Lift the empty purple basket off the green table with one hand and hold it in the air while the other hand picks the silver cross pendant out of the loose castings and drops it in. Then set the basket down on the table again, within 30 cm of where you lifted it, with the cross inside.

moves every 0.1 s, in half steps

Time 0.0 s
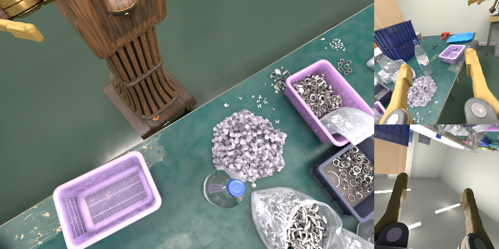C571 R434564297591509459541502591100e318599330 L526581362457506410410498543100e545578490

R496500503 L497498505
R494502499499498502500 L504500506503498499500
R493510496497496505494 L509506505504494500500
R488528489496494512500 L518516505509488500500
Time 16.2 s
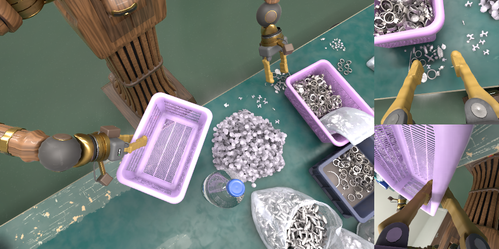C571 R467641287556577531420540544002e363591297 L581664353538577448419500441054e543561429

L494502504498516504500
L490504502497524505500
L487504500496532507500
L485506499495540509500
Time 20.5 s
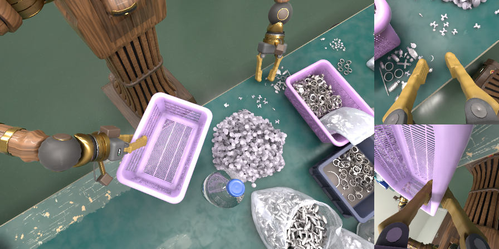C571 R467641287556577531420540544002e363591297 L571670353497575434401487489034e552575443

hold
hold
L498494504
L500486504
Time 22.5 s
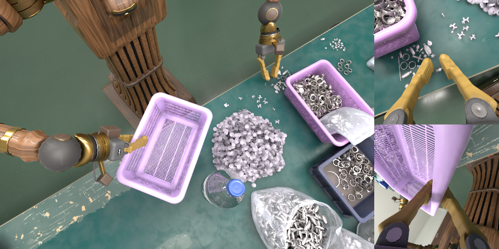C571 R467641287556577531420540544002e363591297 L576667354524576440407500464004e548566437

hold
hold
L499502502502500501500
L500504500504500502500
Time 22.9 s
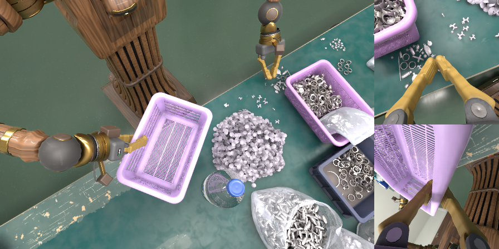C571 R467641287556577531420540544002e363591297 L576667354523577440407500464000e548566437

L501510498509500505500
L502514496513502505500
L502516496513502505500
L501516498
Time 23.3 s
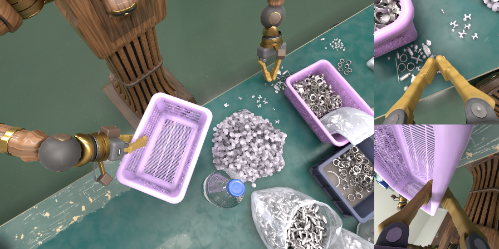C571 R467641287556577531420540544002e363591297 L576670353521581445406500465000e546565431

L499516502505500503500
L498514504
hold
L498504504
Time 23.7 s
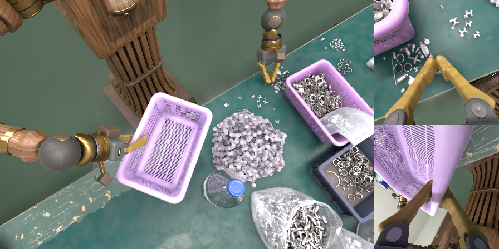C571 R467641287556577531420540544002e363591297 L576672352520582446406500465000e546566428

hold
L499500506500498500500
L498500508500494500500
L496500512500492500500
L495500515500488500500
L494500517500486500500
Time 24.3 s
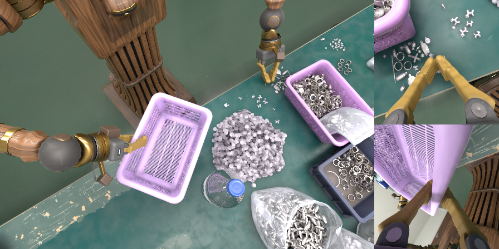C571 R467641287556577531420540544002e363591297 L576672353522582447408500462000e545566429

L494500520500482500500
L496500521500480500500
L498500521500480500500
L501500521500480500500e485504459
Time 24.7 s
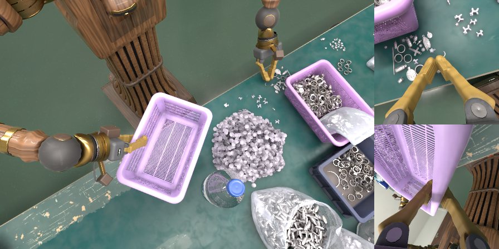C571 R467641287556577531420540544002e363591297 L576672355527581449412500453000e545564429

L502500519502484501500e485504459
L503500517503486499500
hold
L502500510500492500500
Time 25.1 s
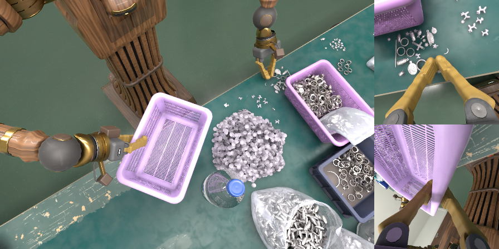C571 R467641287556577531420540544002e363591297 L576672357531582452416500446000e543563427

hold
hold
L500492504
L500482504
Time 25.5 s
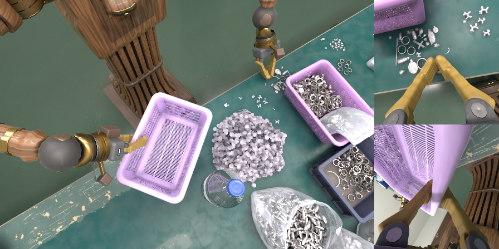C571 R467641287556577531420540544002e363591297 L576672358532582452417500444000e543563427

L506472501
L513468497500498500500
L531474489500496500500
L545486482500492500500
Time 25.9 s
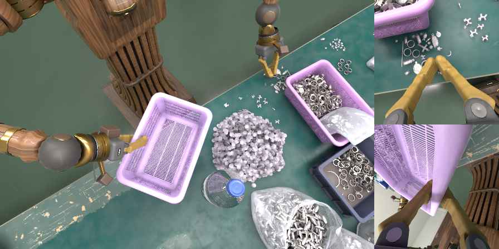C571 R467641287556577531420540544002e363591297 L578668357532582452417500444000e542559426

L547500483500492500500
L540510487501492498500
L526516493
L513520497
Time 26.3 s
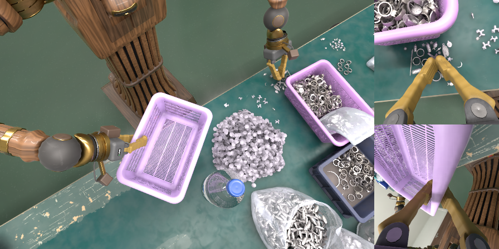C571 R467641287556577531420540544002e363591297 L585669354534582454419500441000e540562421

L504522502
L500518504
L499512506
L499506506
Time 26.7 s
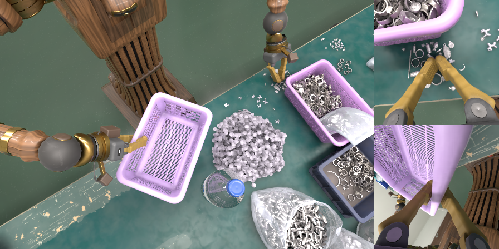C571 R467641287556577531420540544002e363591297 L585671353535582454420500440000e542564421

hold
L502504510
L503504513
L504504513
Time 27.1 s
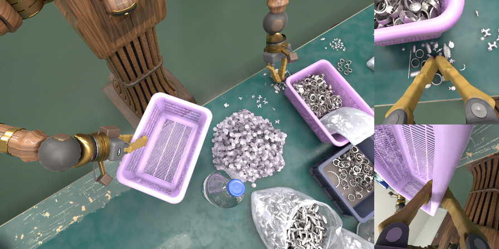C571 R467641287556577531420540544002e363591297 L586671353535581454420500440000e542564421

L505504516
hold
L504506513
L502504510
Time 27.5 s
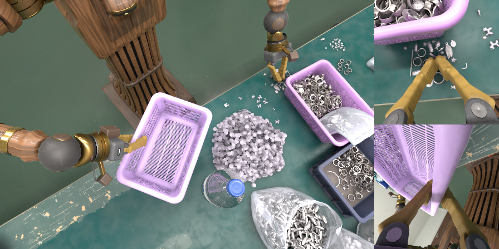C571 R467641287556577531420540544002e363591297 L586671354535581453420500440000e542564422

L502498510
L498488508502500501526
L491474504500500500500
L483462503498502499540
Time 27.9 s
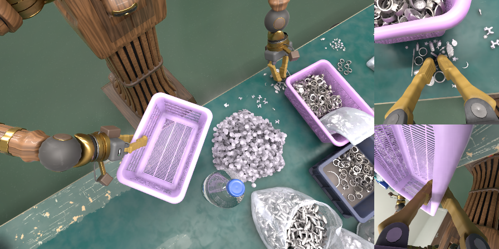C571 R467641287555577531420540544002e363591297 L586670355534582454420500440015e542563422

L479462502498502499539
L478468504498502499500
L484478505498502499500
hold
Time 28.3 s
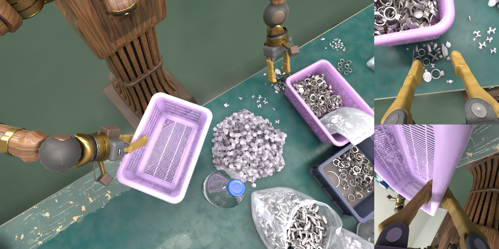C571 R467641287556577531420540544002e363591297 L583665355534581452419500441054e540559424

hold
L497498505
hold
hold
L491500504497502501500
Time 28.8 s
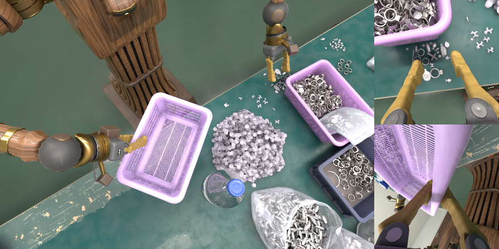C571 R467641287556577531420540544002e363591297 L583664355534581452419500442054e540558425

L482502504496504503500
L466504505492508503500
L453504505488512505500
L444504505486516506500
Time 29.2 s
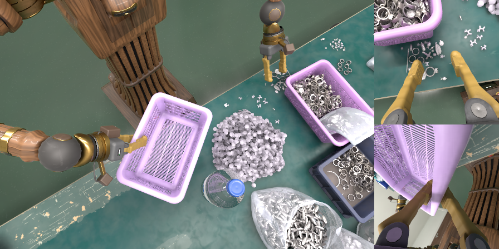C571 R467641287556577531420540544002e363591297 L579665355531580448417497445054e543560429

L440504503485516508500
L446508504487516507500
L456514502490512506500
L471518503494508504500
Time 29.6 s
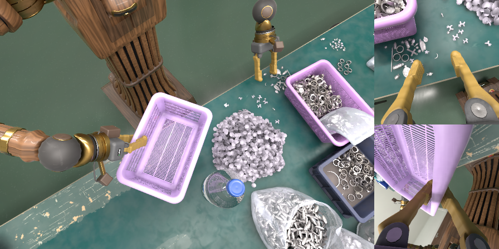C571 R467641287556577531420540544002e363591297 L571666355524577441413490452054e548565438

L485520503
L492518503497502501500
L496516503
hold
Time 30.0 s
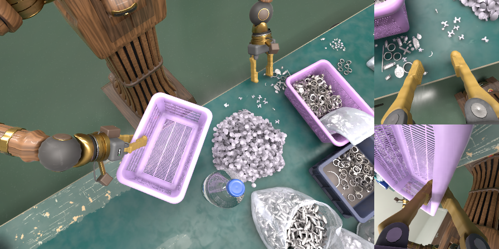C571 R467641287556577531420540544002e363591297 L569669355522576439412488454054e550569440

hold
L499502506
L500500509
L501500512
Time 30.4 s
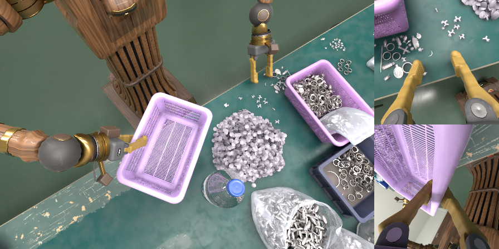C571 R467641287556577531420540544002e363591297 L569670355522576438412488454053e550570441

L502500514
L502500514
L500500513
hold
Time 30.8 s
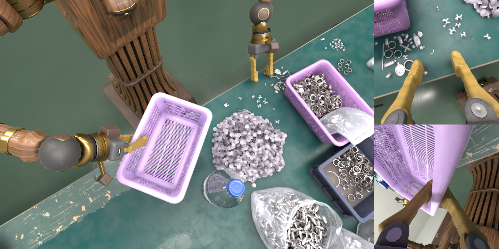C571 R467641287556577531420540544002e363591297 L569670356522576438412488454053e551570442

hold
L499492506
L500482504
L505470498500498500500
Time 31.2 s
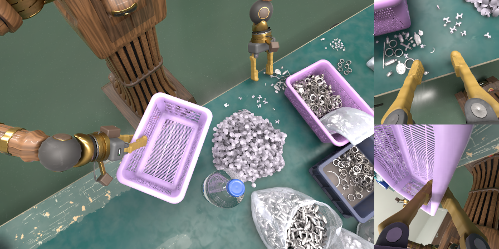C571 R467641287556577531420540544002e363591297 L569669357522576439412488454054e550569443

L512466490500494500500
L527474478500490500500
L541486469500486500500
L544498466500484500500
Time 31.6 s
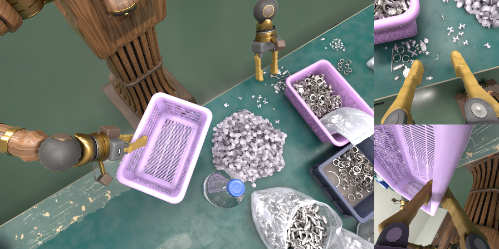C571 R467641287556577531420540544002e363591297 L573665354524576439414488451054e548566439

L537510472500486500500
L525516481
L513522493
L504522500
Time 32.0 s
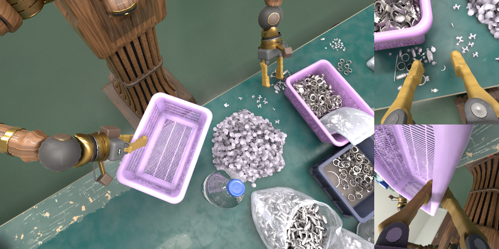C571 R467641287556577531420540544002e363591297 L578668349527576441417488446054e548568433

L500520504
hold
hold
hold
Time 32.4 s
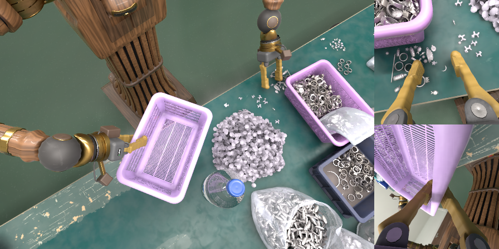C571 R467641287556577531420540544002e363591298 L578670349528576441417488445054e549570433

L501500507
L503500508
L503500511
L505500512
L503500511
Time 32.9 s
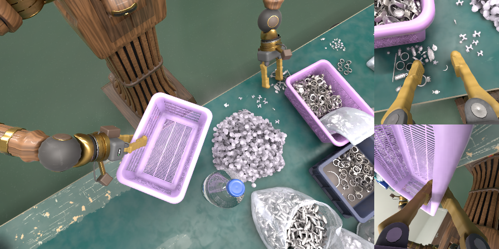C571 R467641287556577531420540544002e363591297 L579670350528576441417488446053e549570434

hold
hold
L499492506
L498484504
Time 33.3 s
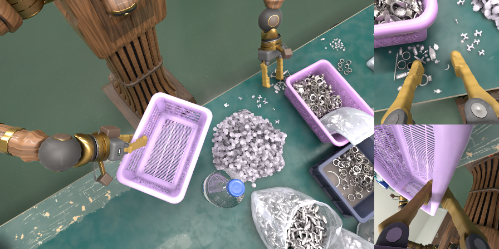C571 R467641287556577531420540544002e363591297 L579670351528576441417488445054e549570435

L500476504503498499500
L503472508506498496500
L510474516514496494500
L517480524521494490500
